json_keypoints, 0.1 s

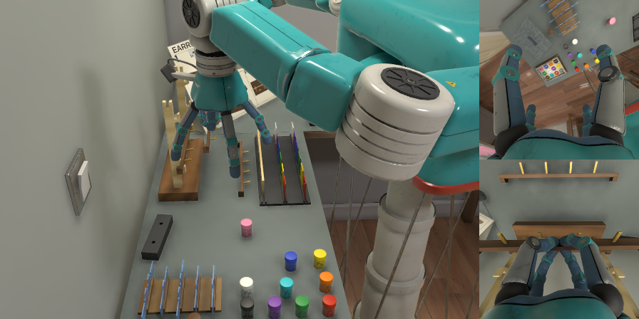R 365 -450 167, 8 -2 -100, 87 50 6, 7, tips 0 -10 122, 11 0 122, 0 11 123, -11 0 122. L 456 120 428, 0 0 -100, 1 -100 0, 126, tips 0 73 123, 73 0 123, 0 -73 123, -73 0 123. Base. Camera 593 751 812, -21 -82 -54, -96 27 -3
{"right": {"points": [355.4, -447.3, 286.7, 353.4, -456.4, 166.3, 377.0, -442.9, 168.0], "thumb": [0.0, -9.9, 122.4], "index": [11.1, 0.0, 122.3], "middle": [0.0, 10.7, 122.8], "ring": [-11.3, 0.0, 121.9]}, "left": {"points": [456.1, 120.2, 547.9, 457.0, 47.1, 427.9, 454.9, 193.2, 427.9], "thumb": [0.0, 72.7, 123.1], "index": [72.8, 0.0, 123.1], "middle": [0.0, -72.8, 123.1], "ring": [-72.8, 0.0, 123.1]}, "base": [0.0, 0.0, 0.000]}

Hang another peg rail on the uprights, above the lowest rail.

{"right": {"points": [382.0, -456.1, 319.6, 380.2, -462.0, 199.3, 397.6, -452.2, 200.2], "thumb": [0.0, 12.8, 105.8], "index": [-20.2, 0.0, 96.4], "middle": [0.0, -21.3, 95.8], "ring": [19.6, 0.0, 98.0]}, "left": {"points": [456.6, 120.2, 547.7, 457.5, 47.2, 427.8, 455.4, 193.3, 427.7]}}
